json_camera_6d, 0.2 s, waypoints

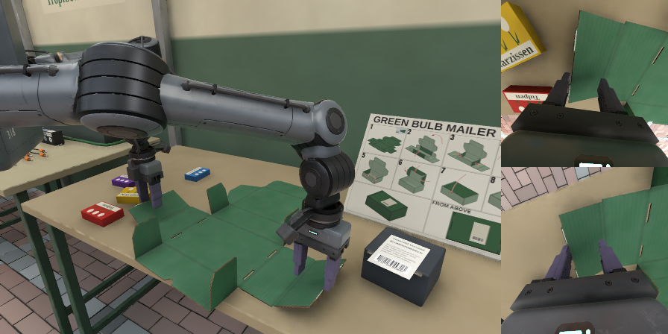R 121 203 576, -1 92 39, -78 -25 57, 52. L -289 96 878, 4 94 35, 78 19 -59, 53. Base. Camera 458, -3 -93 -37
{"right": {"position": [0.121, 0.203, 0.576], "rotation": [-0.624, 0.298, -0.723, -0.782, -0.253, 0.570], "gripper": 0.052}, "left": {"position": [-0.289, 0.096, 0.878], "rotation": [0.621, -0.298, 0.725, 0.783, 0.191, -0.592], "gripper": 0.053}, "base": [0.000, 0.000, 0.000]}

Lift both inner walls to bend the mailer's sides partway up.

{"right": {"position": [0.098, 0.185, 0.589], "rotation": [-0.614, 0.297, -0.731, -0.788, -0.290, 0.543], "gripper": 0.050}, "left": {"position": [-0.266, 0.087, 0.856], "rotation": [0.610, -0.306, 0.731, 0.788, 0.138, -0.600], "gripper": 0.050}, "base": [0.000, 0.000, 0.000]}
